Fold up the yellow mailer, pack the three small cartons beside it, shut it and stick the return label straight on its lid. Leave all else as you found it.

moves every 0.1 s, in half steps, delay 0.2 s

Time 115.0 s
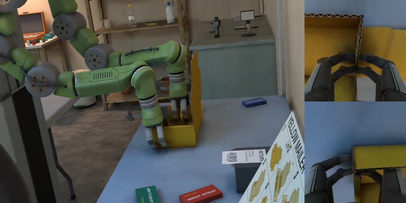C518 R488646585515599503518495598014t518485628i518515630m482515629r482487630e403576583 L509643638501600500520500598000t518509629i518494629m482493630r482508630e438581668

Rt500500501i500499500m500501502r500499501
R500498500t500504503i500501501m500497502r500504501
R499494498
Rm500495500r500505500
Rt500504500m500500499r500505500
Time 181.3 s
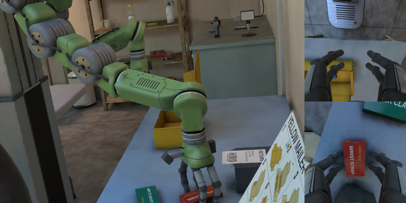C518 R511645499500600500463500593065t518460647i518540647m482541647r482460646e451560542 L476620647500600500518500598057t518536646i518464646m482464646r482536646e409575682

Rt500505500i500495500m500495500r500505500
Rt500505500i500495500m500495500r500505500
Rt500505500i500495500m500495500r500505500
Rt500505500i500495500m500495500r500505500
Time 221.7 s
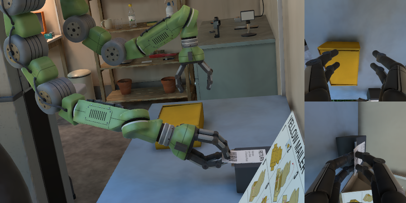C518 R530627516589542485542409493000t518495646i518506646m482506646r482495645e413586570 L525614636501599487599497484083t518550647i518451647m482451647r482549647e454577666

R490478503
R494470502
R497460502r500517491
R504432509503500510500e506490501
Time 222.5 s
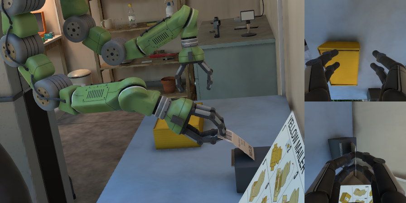C518 R529608524584552486551415491000t518496645i518506646m482506646r482495645e411583572 L524614636501599487599497484083t518550647i518451647m482451647r482549647e454577666

R477494612
R469500611
R462500608
R456502607
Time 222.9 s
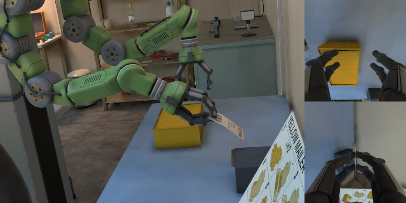C518 R524607547584553486552415492000t518496645i518506646m482506646r482495645e400582579 L524614636501599487599497484083t518550647i518451647m482451647r482549647e454577666

R455500606
R454498604
R448498603
R443498599500498497500
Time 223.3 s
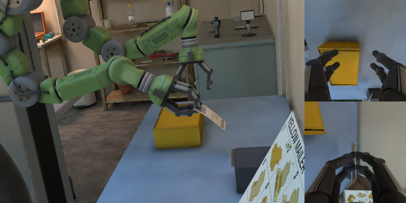C518 R516607566584553486552415492000t518496645i518506646m482506646r482495645e387581580 L524614636501599487599497484083t518550647i518451647m482451647r482549647e454577666

R439498597
R438498596501500494500
R442500598501500494500
R461504604500500493500
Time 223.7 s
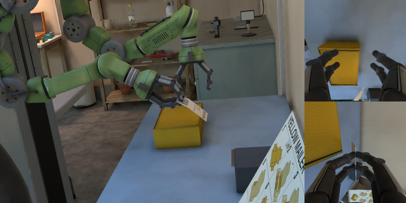C518 R504606587585551486550414492000t518496645i518506646m482506646r482495645e377579572 L524614636501599487599497484083t518550647i518451647m482451647r482549647e454577666

R483508603500498493500
R497508568
R500504527500500500500
hold
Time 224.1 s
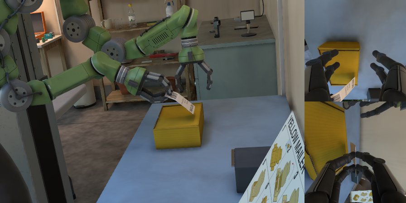C518 R499607606587547486546412492000t518496645i518506646m482506646r482495645e384581566 L525614636501599487599497484083t518550647i518451647m482451647r482549647e454577666

hold
hold
hold
Ri500479488r500516492
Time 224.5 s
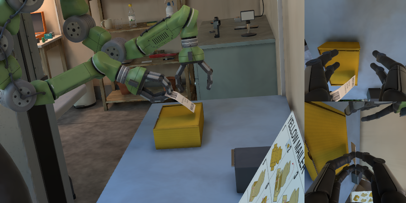C518 R499607606587547486546412492000t518496645i518506646m482506646r482495645e384581567 L524614636501599487599497484083t518550647i518451647m482451647r482549647e454577666

hold
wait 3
R499500498
hold
hold
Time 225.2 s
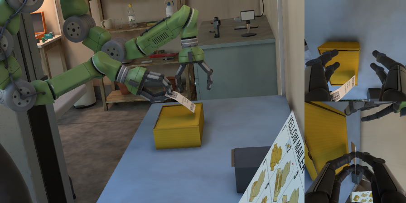C518 R499607606587547486546412492000t518496645i518506646m482506646r482495645e384581567 L524614636501599487599497484083t518550647i518451647m482451647r482549647e454577666

hold
R498512501
R497524502
R492526503500498503500
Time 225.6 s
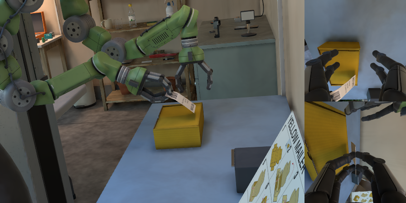C518 R499609606587547486546412492000t518496645i518506646m482506646r482495645e384581567 L524614636501599487599497484083t518550647i518451647m482451647r482549647e454577666

R488520501500498507500 L499500496
R484522502501500512500 L506502467498500501500
R485524503503500515500 L512502435496500501500
R487530502504500519500 L517502417494498499500
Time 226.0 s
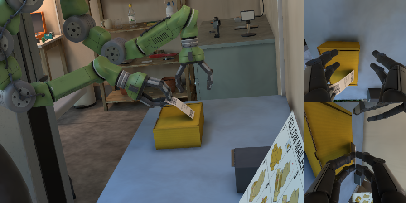C518 R497614606585551486551414492000t518496645i518506646m482506646r482495645e384581566 L525614634500599487599498484083t518550647i518451647m482451647r482549647e455577665

R488534501506500525500 L514506414493498500500
R491532501505500528500 L508512415
R494524502504500529500 L501520418
R498516501503500525500 L493528421
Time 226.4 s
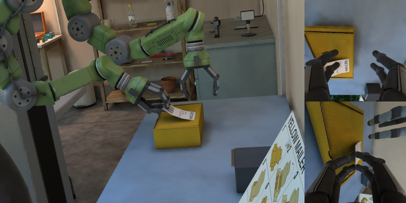C518 R495621606575565488564424490000t518496645i518506646m482506646r482495645e385581569 L528616616499599484599498485083t518550647i518451647m482451647r482549647e461574657

R498510501502500520500 L489532427
R498504501502500513500i500478487m500480489r500515493 L488534449
L490532473
L494526492497500500500
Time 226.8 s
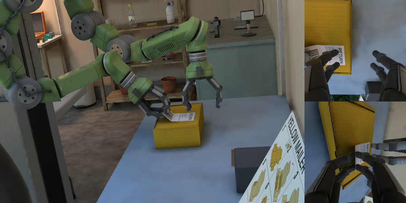C518 R494624607565575489574434488000t518496645i518506646m482506646r482495645e388581572 L527623601499599484599498485083t518550647i518451647m482451647r482549647e462574651

L496520498
R498500501 L496518501
L496518501499500498500
hold
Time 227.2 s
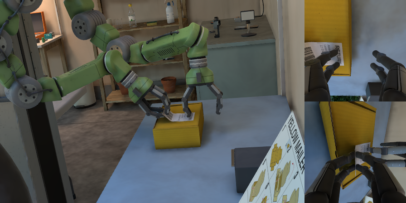C518 R494624607565575489575434488000t518495645i518506646m482506646r482495645e389580572 L527625600499599483599499484084t518550647i518450645m482451647r482549647e462574650

Li500501502
hold
Li500502503
hold
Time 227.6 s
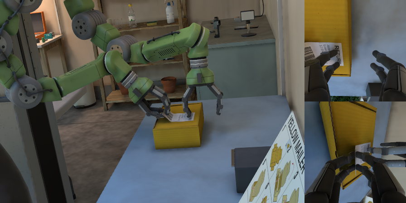C518 R494624607565576489575435488000t518495645i518506646m482506645r482495645e389581572 L527626600498599483599499484085t518550647i518448645m482451647r482549647e463573650

Li500503503
Rt500507496i500488494m500490495r500508496 L494518502
R500498500t500501500i500499500m500499500r500501500 L494524502i500503503
R500496500t500499500i500501500m500501500r500499500 L492528503i500504503
Rt500498500i500502500m500502500r500498500 L492534503
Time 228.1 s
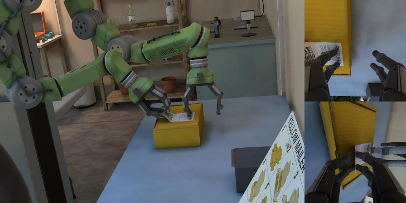C518 R494624607565576489575434488000t518495646i518507646m482506646r482494646e389581572 L527625600498599484599499484086t518550647i518448646m482451647r482549647e463573650

Rt500498499i500502499m500502499 L492538503i500505503
R498498501t500498500i500503500m500503500r500498500 L491542501i500506503
R496496501t500491500i500509501m500509501r500490500 L490544503
R494496502t500484500i500514501m500514501r500483500 Li500508503
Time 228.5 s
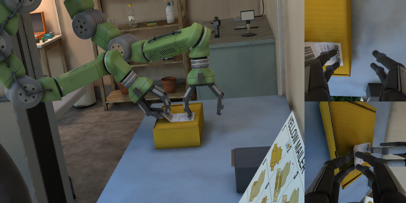C518 R494624607565575489575434488002t518491646i518509646m482509645r482492646e389581572 L527626600497599484599500484087t518550647i518447646m482451647r482549647e464572649

R490494503t500477499i500518501m500518501r500476499
R482494503t500474497i500519500m500520500r500473497 L488542504i500510504
R475492503t500471496i500520500m500520500r500470496 Li500514505
R472494503t500474497r500473496 Li500521505
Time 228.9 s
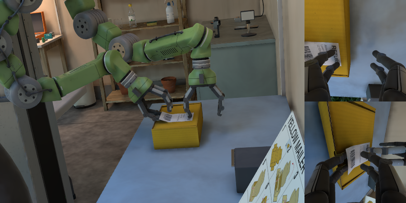C518 R493623607565575489574434488040t518470646i518527647m482527647r482471646e388580572 L527627600495599485599502484096t518550647i518438644m482451647r482549647e465572649

R468494503t500478498r500477497 Li500529506
R469494505t500482499 Li500538506
R469488505t500486500r500485498 Li500544505m500505500
R480482502t500505503i500494500m500494500r500505502 Li500548504m500505500
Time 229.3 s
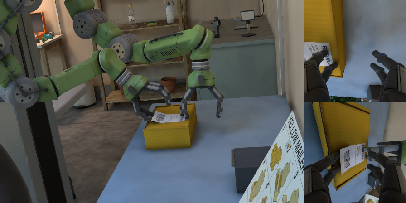C518 R487620608565575490574434488079t518446643i518540647m482540647r482452643e386579569 L527627600494599484599503485106t518550647i518427643m482447646r482549647e465572649

R488470487499496513500t500526502i500479497m500480497r500527501 Li500551502m500504500
R493456463500490534500t500539497i500462489m500462489r500549493 Li500554500m500501500
R499462437498480546500t500501501i500507500m500507500r500501501e513486542 Li500557499m500499500
R510478417493470542500t500495502i500515503m500515503r500491503e523494545 Li500558498
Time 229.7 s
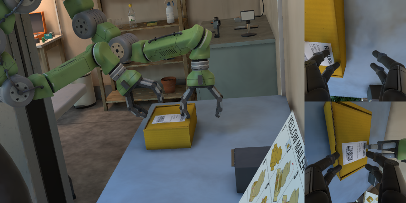C518 R484614605557582491581442491037t518468645i518521644m482522644r482472644e384577570 L526627600494599485599503485103t518550647i518431643m482451646r482549647e465572649

R517496404490464537500t500485503i500526505m500526505r500478504 Li500558497
R521500399488462535500m500512501r500491501 Li500558496
R520502397490462534500t500497500
R518504398488462535500
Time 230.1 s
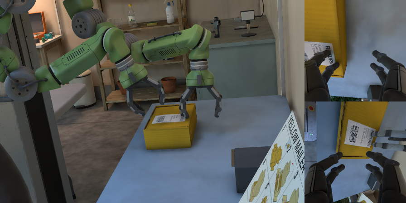C518 R484611586535594497593466515063t518460647i518539647m482539647r482461647e391575578 L525627600494599485599504485100t518550647i518433643m482450646r482549647e465572649

R516504420490470527500
R513502459495484513500
hold
R506502501
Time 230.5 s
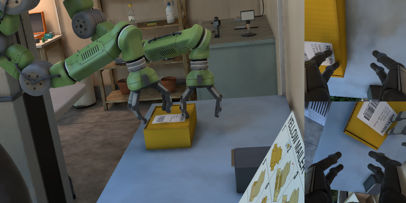C518 R486612571518598498592484536066t518459647i518541647m482541647r482460647e403573579 L525627600494599485599504485098t518550647i518436643m482450646r482549647e465572649

hold
hold
hold
hold
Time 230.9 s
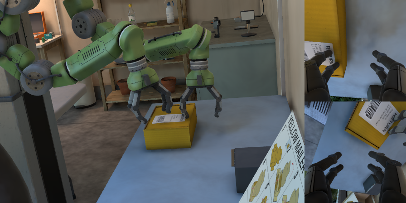C518 R486612571518598498592484536066t518459647i518541647m482541647r482460647e403573579 L525627600494599485599504485097t518550647i518436643m482450646r482549647e465572649

hold
R510504500
R514506500
R514506500
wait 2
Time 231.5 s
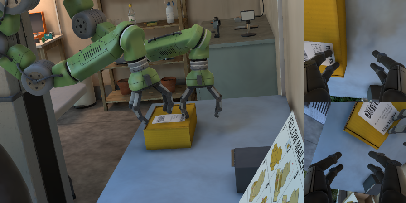C518 R487612571518598497592484536066t518459647i518541647m482541647r482460647e404573579 L525627600494599485599504485097t518550647i518436643m482450646r482549647e465572649

hold
L505508504t500499500i500525503m500505500r500496500
Re500498500 L500482503i500522503e472528515
L473472500496504488500i500500501r500496500
L443466499500506490500t500499500
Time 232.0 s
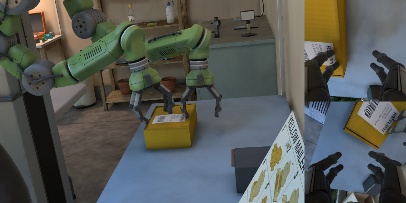C518 R487612570518598498592484536066t518459647i518541647m482541647r482460647e404573579 L526626600495599485599503485075t518549647i518458645m482452646r482548647e463573650

L429472507505504494500t500498500i500496500
L433484513508502497500t500499500i500500501m500502500r500498500
L446492517510502500500t500495500i500507500m500509500r500491500
L452498515511502502500t500497500i500499500m500500501r500499500
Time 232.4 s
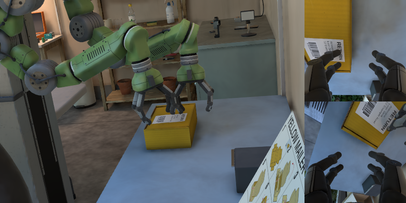C518 R488612570518598498592484536066t518459647i518541647m482541647r482460647e403573579 L516620601500599487598498483076t518548647i518456646m482455646r482545647e453578653

L453502514511500502500t500498500m500498500r500502500
L450508513513500501500
L448512513512500499500
L450516509510500500500
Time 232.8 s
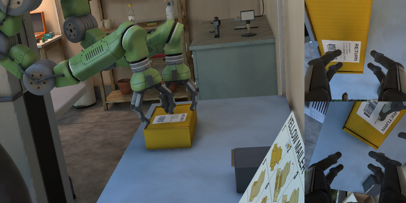C518 R488613570517598498592485536066t518459647i518541647m482541646r482460647e404573579 L504620604500600495598499482073t518545647i518456646m482456647r482544647e447579654

L467524506
L488532504503500500500
L498530501
L500522500
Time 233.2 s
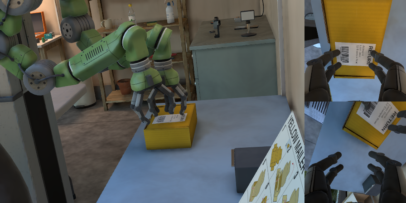C518 R488612570518598498592484536066t518459647i518541647m482541646r482460647e403573579 L497624605500600500598500482074t518545647i518455646m482455646r482545647e442581656

L498522501
R498500501 L497526502
L495528503r500503501
Li500500501r500504502
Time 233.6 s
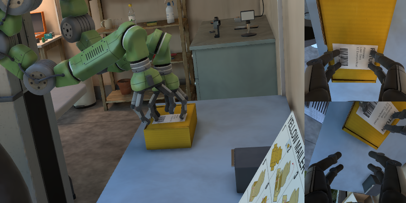C518 R488612571518598498592484536066t518459647i518541647m482541647r482460647e404573579 L498627605502600499598498482073t518544646i518455646m482455646r482543645e442582656

L497526502t500501501
Lm500499501r500504502
Lr500505502
Lr500506502
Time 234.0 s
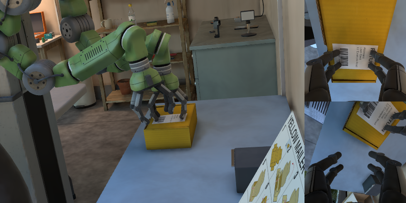C518 R488612571518598498592484536066t518459647i518541647m482541647r482460647e404573579 L498627605503600499598497482073t518544647i518455646m482455646r482543646e442582656

L497524502
L497512502r500506502
L497494502i500499501r500507502
L498474501
L499456506
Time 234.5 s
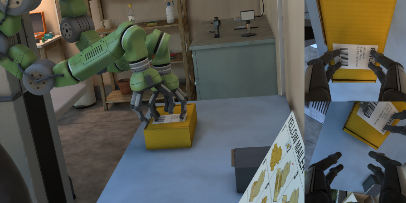C518 R488613571518598498592484536066t518459647i518541647m482541647r482460647e404573579 L497626605502600499598498482075t518546647i518455647m482455647r482544647e442582656

L491448536500500500500i500501500r500498499
L486452569r500496499
L487458585499498498500r500496499e465478547
Re504504499 L492462589500494497500t500499499i500500499
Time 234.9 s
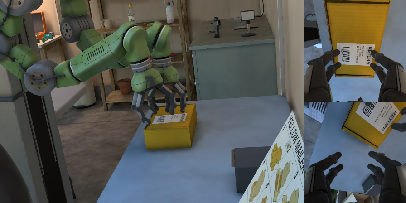C518 R488613570517598498592485536066t518459647i518541647m482541646r482460647e403573579 L497618609501600500598499482075t518546647i518455647m482455647r482548648e440579660

L505474590502480499500
L518488590502464503500
L526490592501454504500
L526494592501452502500
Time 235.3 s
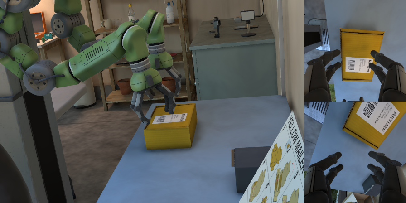C518 R488613571518598498592484536066t518459647i518541647m482541646r482460647e404574579 L497611628503600499600497492074t518545646i518455646m482455647r482545647e434575668

L525494593501454502500
L523492587501456502500
L514496554501472502500
L504498519
